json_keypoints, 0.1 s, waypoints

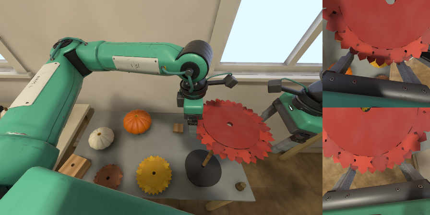R 425 -245 450, -2 16 -99, 100 4 -1, 100. L 419 -18 448, 2 -15 -99, -100 -7 -1, 100. Base. Camera 133 18 791, 67 17 -72, 24 -97 0
{"right": {"points": [426.4, -264.3, 568.1, 364.6, -246.8, 450.3, 484.6, -242.3, 449.2]}, "left": {"points": [416.3, 0.1, 567.0, 358.9, -22.5, 447.8, 478.5, -14.3, 449.0]}, "base": [0.0, 0.0, 0.000]}

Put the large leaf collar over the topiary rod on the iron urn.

{"right": {"points": [425.6, -261.9, 568.0, 365.0, -242.4, 450.1, 484.0, -239.1, 449.6]}, "left": {"points": [416.1, -2.2, 566.7, 357.4, -25.2, 448.5, 476.5, -21.0, 448.6]}, "base": [0.4, 0.4, 0.000]}
